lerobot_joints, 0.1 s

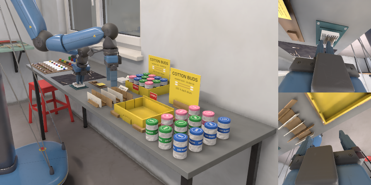R joints 26 16 89 0 -105 -26, 483 -416 162, 0 0 -100, 0 -100 0, 94. L joints -36 8 73 -14 -102 -34, 364 72 33, -15 39 -91, -94 -34 1, 13. Torso joints 736. Base. Camera 275 -1599 511, 26 91 -32, 96 -28 -1
{"right_j1.pos": 26.5, "right_j2.pos": 15.7, "right_j3.pos": 89.4, "right_j4.pos": 0.0, "right_j5.pos": -105.1, "right_j6.pos": -26.5, "right_grip.pos": 100, "left_j1.pos": -36.1, "left_j2.pos": 7.6, "left_j3.pos": 73.2, "left_j4.pos": -13.6, "left_j5.pos": -101.7, "left_j6.pos": -34.3, "left_grip.pos": 13, "t1.pos": 735.6, "forward.pos": 0.0, "left.pos": 0.0, "turn_left.pos": 0.0}

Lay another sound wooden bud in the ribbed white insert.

{"right_j1.pos": 26.5, "right_j2.pos": 15.7, "right_j3.pos": 89.4, "right_j4.pos": 0.0, "right_j5.pos": -105.1, "right_j6.pos": -26.5, "right_grip.pos": 100, "left_j1.pos": -36.1, "left_j2.pos": 7.4, "left_j3.pos": 74.4, "left_j4.pos": -13.7, "left_j5.pos": -102.6, "left_j6.pos": -34.5, "left_grip.pos": 13, "t1.pos": 735.6, "forward.pos": -0.1, "left.pos": -0.2, "turn_left.pos": 0.0}
